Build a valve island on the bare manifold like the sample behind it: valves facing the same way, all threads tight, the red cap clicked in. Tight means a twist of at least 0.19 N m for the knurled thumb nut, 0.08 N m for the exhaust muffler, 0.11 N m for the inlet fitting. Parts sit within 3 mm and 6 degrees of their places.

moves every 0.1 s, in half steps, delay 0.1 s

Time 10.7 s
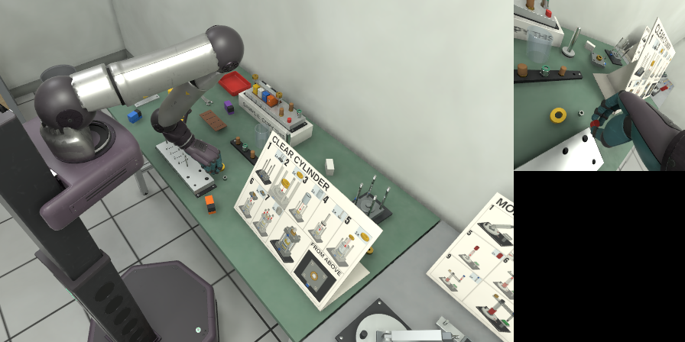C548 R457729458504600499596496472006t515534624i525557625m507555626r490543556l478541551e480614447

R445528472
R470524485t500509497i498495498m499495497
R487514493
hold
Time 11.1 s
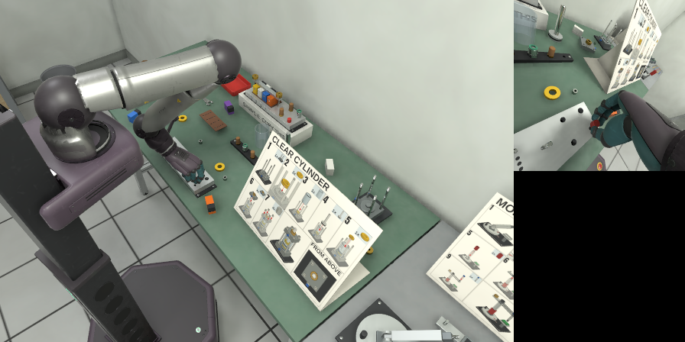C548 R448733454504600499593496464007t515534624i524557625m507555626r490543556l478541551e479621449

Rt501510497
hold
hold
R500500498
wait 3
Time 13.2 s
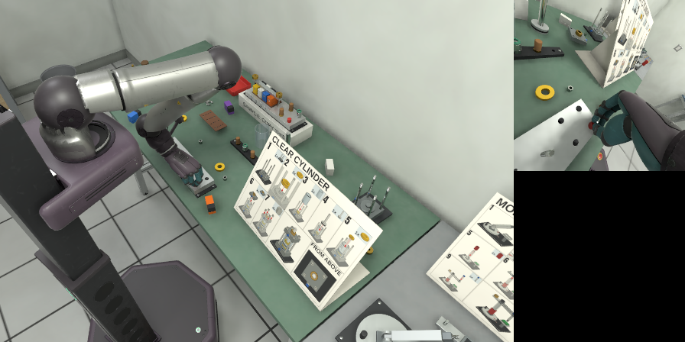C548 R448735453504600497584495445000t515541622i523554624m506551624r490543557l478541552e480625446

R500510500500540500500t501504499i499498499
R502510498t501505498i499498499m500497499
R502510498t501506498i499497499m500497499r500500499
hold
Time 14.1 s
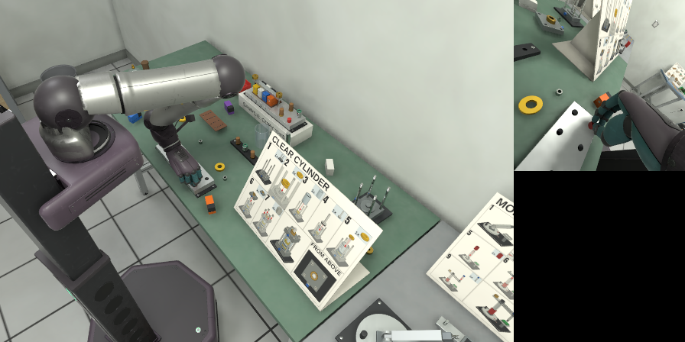C548 R447735453503600496570495429000t515541622i523554624m506550623r490542557l478541552e481626443

R502498498500450500500
R502498498500444500500e485488528
R502498498500448500500t501507498
R502500498500456500500
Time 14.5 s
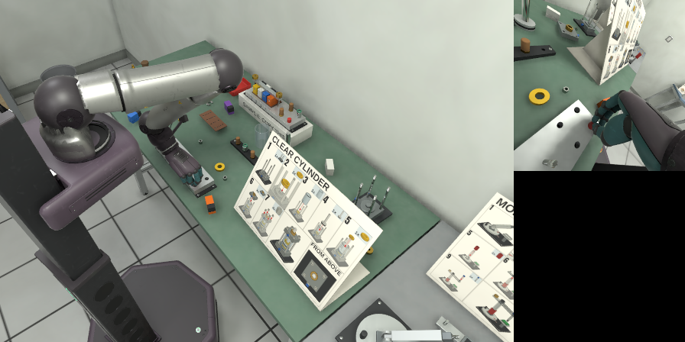C548 R448735453504600497586495449000t516541622i523554624m506549623r490543556l478541551e479624448

hold
hold
hold
hold
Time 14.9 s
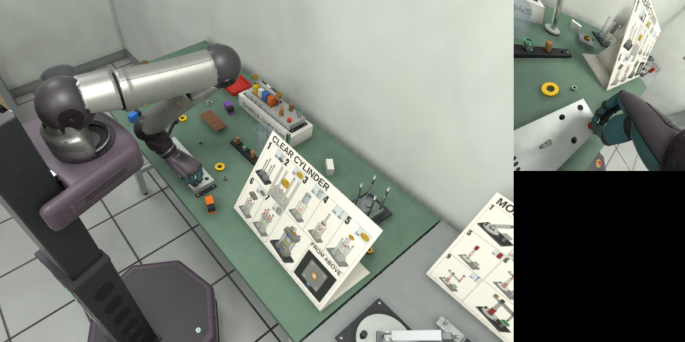C548 R448735453504600498592496462000t517541622i523554624m506549623r490543556l478541551e479623449

hold
Rt500505498i500498499m500501500
Rt499498500i501504500m500508501r500498504l501498502
R500502498t499489502i501510501m501515502r500497508l501499504
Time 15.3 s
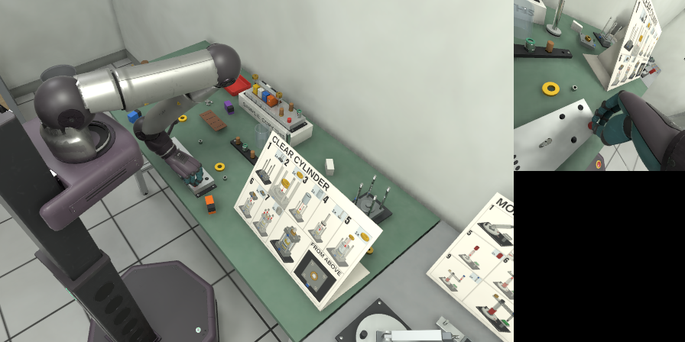C548 R448735453504600498593496463000t516541622i523554624m506550623r490542557l478541552e478623449

Rt499486502i501512501m501516502r500498506l501499505
R498500498t499485502i500509501l500499504
R498496498t499489502r500500502l500500502
R500490498t500497500l500500502
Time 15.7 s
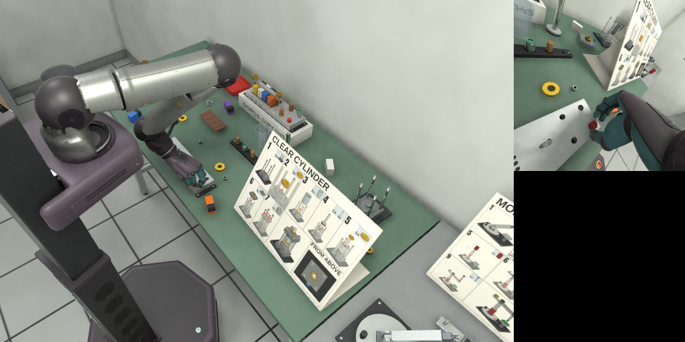C548 R448735453504600498593495463025t515526625i524566625m507566625r490540563l478539557e478623449

R502486498502498500500t500501500r500500502
R510488495r500500502l500500502
R519490492t500502500
R527494491502498498500
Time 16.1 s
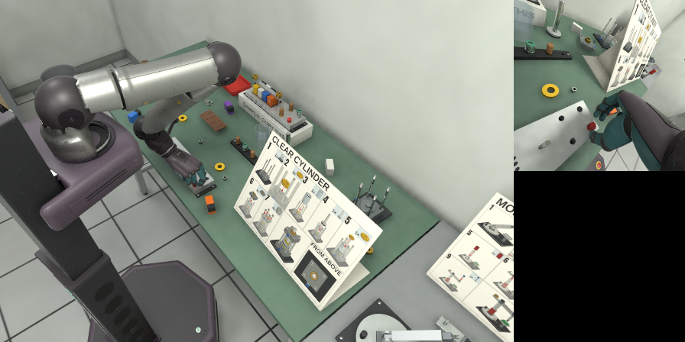C548 R449734453504600498593496463025t515527624i523566625m507566625r490540566l478540559e479621449

R529498491
R521502494
R511506495500498500500
R506510497
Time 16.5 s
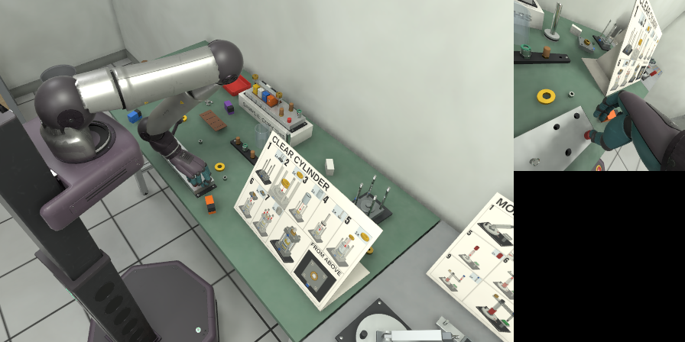C548 R453734452505600499593495464024t515527624i523566625m507566625r490540566l478540559e480619447

R502512498
R500514498
hold
R502514498t500499500
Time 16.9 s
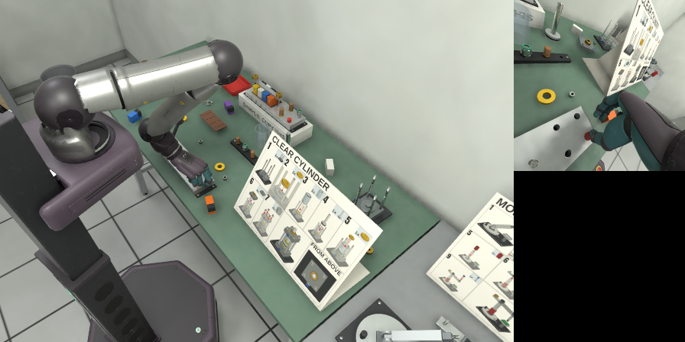C548 R453734452504600499594496465023t515528624i523566625m507566625r490540566l478540559e480619447

R502514498
hold
Rt500499501
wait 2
Rt500490501i500507500m500507500
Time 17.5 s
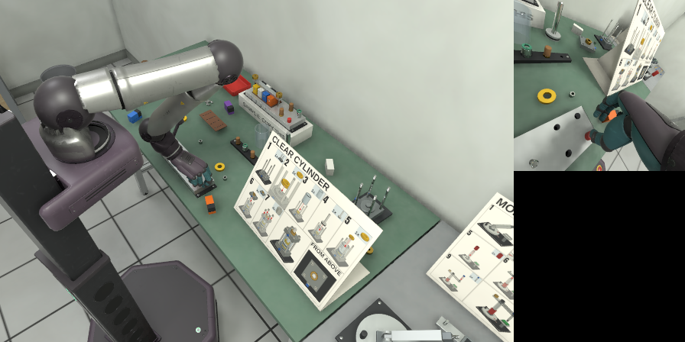C548 R453734452504600500594497465023t515528624i523566625m507566625r490540566l478540559e480618446

R502512496t500488501
R500510498t500487501
R498506498t500487502
R496500498t500487502
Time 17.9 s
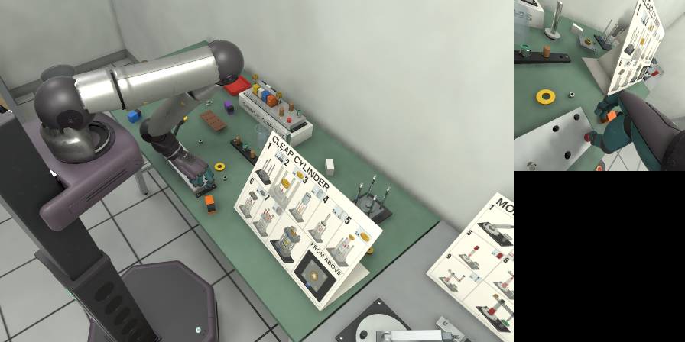C548 R453734452504600499593496465033t515525623i523573625m507573625r490540566l478540559e480618446

R498488500t500487502
R505466510500492498500t500487502e503470494
R520446522500482498500t500494500
R549444541500466500500t500505499
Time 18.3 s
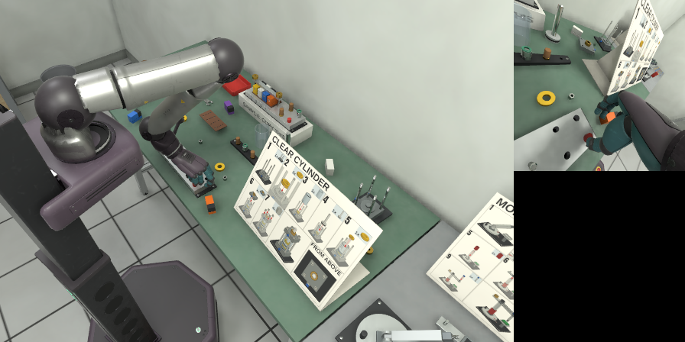C548 R454731453504600499595495468046t515512625i523573625m507573625r490540566l478540559e480615446

R573458562500448500500t500508499
R600474584500432500500
R616486600500420500500e492418479
R624492607500414500500e493428475
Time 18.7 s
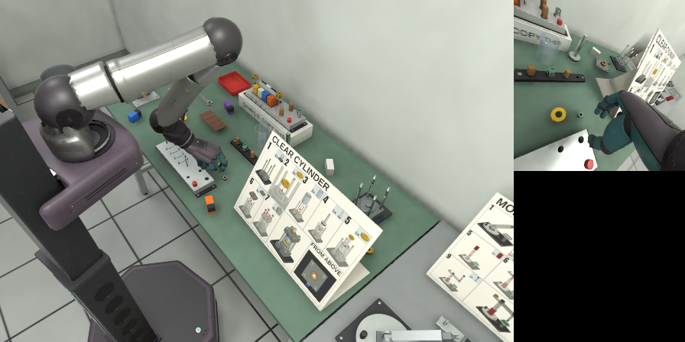C548 R467726465504600500600496498039t515519624i523573625m507573625r490540566l478540559e480601444

R627496609500410498500t500501500e497444472
R624500605500412498500e501462472
R615506596500418498500e507484473
R593516576500434498500e512508479
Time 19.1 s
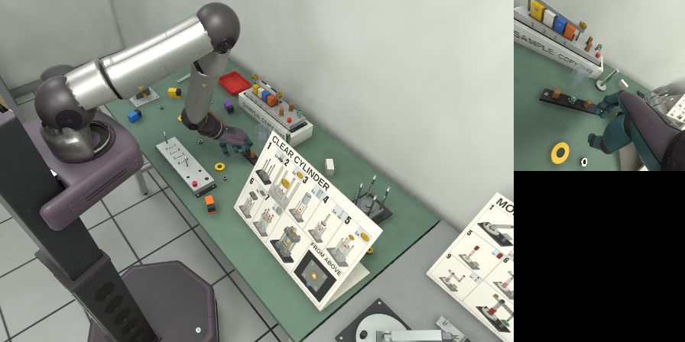C548 R484726480504600502592496538038t515520624i523573625m507573625r490540566l478540559e479594441

R568526555500452498500
R542528532500470498500
R522522516502484500500
R507514505
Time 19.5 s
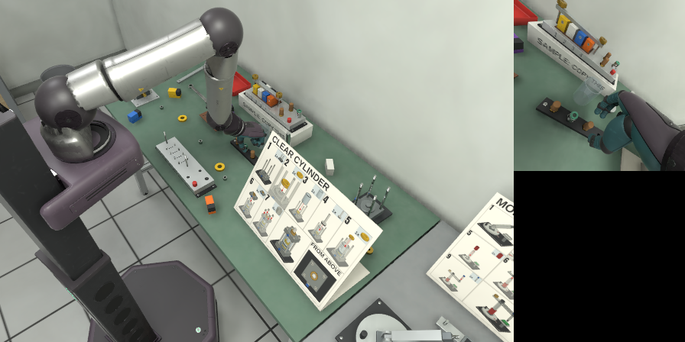C548 R495729489504600502579496561038t515520624i523573625m507573625r490540566l478540559e481596439

R502506502
hold
hold
hold
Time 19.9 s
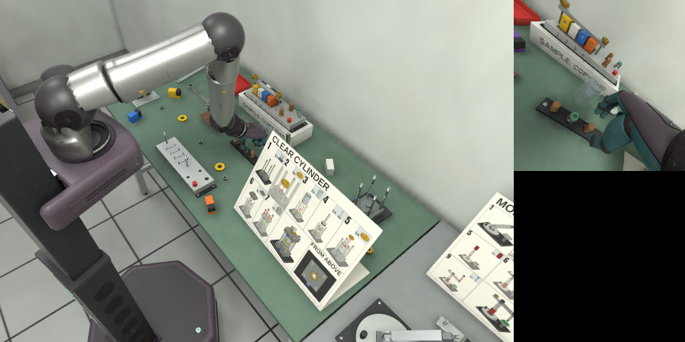C548 R496731489504600503578495562038t515520624i523573625m507573625r490540566l478540559e482598438

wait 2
R498506498t500505500i500496500m500496500
R498516498
R500528498t500505500i500496500m500495500
R500534498t500504500i500496500m500495500
R500532498t500504500i500496500m500496500
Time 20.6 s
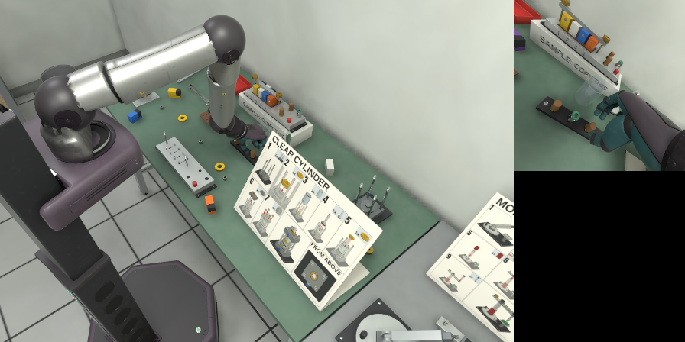C548 R496733489504600503578495562029t515525624i523569625m507569625r490540566l478540559e482600438

R498526496t500504500i500496500m500495500
Rt500504500i500495500m500495500
R498508498t500504500i500495500m500495500
Rt500504500i500495500m500495500
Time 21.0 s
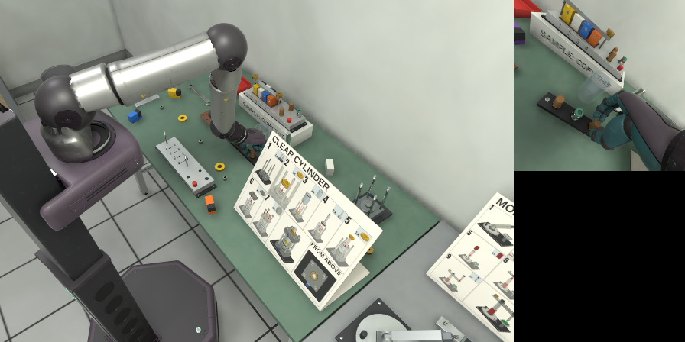C548 R496737489504600503578495562017t515530624i523563625m507562625r490540566l478540559e483605438

Rt500505500i500495500m500495500
Rt500505500i500495500m500495500
Rt499500500i500495500m499500500
Rt500503499i500499500m499498499
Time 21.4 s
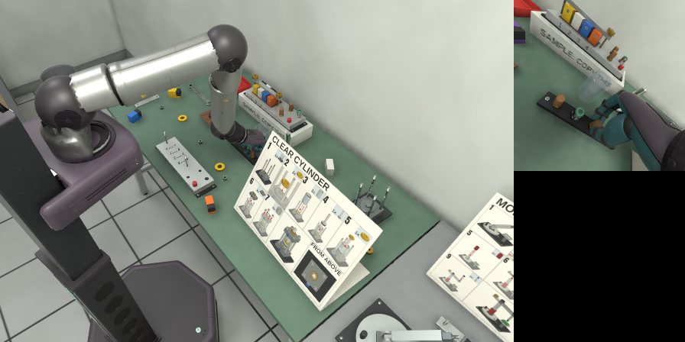C548 R496737489504600503578495562010t515533625i524558626m507558626r490540566l478540559e483605438

Rt500510497i499497499m499495498r500500499
Rt501515495i499495498m500493497r500500497l501500497
hold
Rt501513496i499494498m500493497r500500497
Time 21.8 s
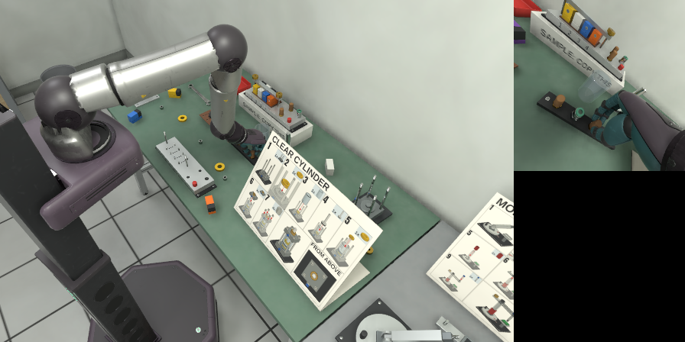C548 R496738489504600503578495562008t515534624i524557626m506558625r490540565l478540558e483605438

R500498498r500500497l501501498
R498490498l501501498
R496476496500498500500r500500497l500500498
R485452494500488500500r500500497l500500498
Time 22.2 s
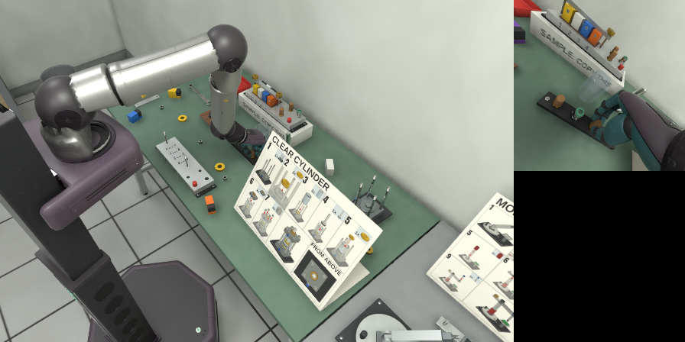C548 R496737489504600503578495562007t515535624i524557626m506558625r491540561l479540555e483604438

R470432487498474500500
R445434474498448500500r499501498l500501498e507440435
R417448463498424502500
R394470451498402502500t501513496r500501498l500501498
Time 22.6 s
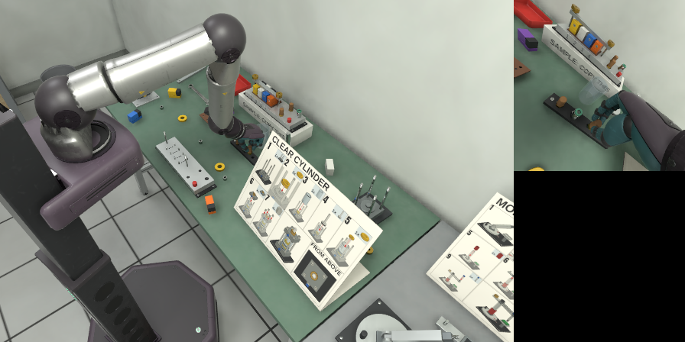C548 R491728487503600502567496574007t515535624i524557626m506558625r490541558l479541552e483595431

R378484447500386502500t501515495i498493497m500492496r500501499l500501499
R369492444500376502500t502517495i498492497m499491496r500501499
R365498440502374502500t502518494r500502499
R371502440502378502500
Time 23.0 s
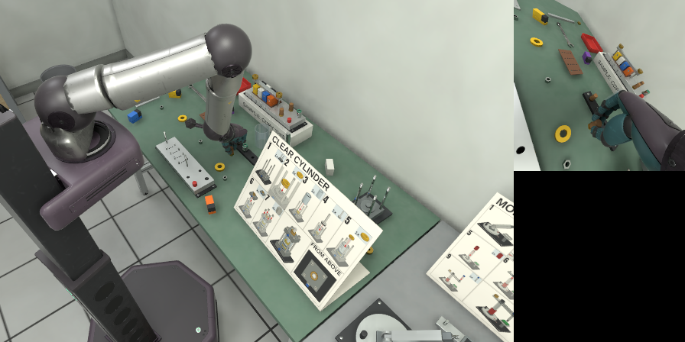C548 R472725480500600503515497599007t515535624i523557625m506557625r490542556l478542551e487597411

R383508442504386500500m500491496e501630307
R408518454504406498500e491638342
R432526467504428500500e486624391
R458528480502454500500e487594439
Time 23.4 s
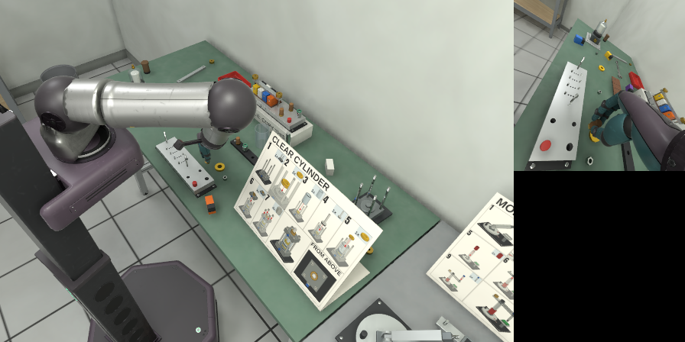C548 R456727472498600503462496593007t515535624i524557625m506557625r490543556l478542551e488610390

R475524491e492558467
Rt501512496i499494497m500493497e496530484
R494508499500496502500e500512496
R496502498i499494498e500504498
